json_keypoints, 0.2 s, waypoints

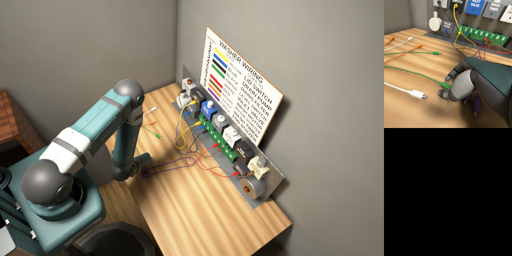R 405 153 15, 13 48 -87, 97 -26 0, 17, tips 15 25 124, 15 69 126, 7 44 74. Base. Camera 110 -425 1134, 44 40 -80, 73 -68 7
{"arm": {"points": [389.9, 94.8, 119.2, 387.5, 157.7, 15.4, 422.8, 148.2, 15.3], "thumb": [15.2, 24.9, 124.3], "index": [15.5, 69.2, 125.5], "middle": [6.7, 43.6, 73.9]}, "base": [0.0, 0.0, 0.000]}

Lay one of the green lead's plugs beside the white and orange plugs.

{"arm": {"points": [389.7, 94.5, 119.2, 390.9, 156.4, 15.4, 419.1, 148.8, 15.3], "thumb": [15.2, 29.9, 124.3], "index": [15.5, 64.2, 125.5], "middle": [6.7, 43.7, 73.9]}}
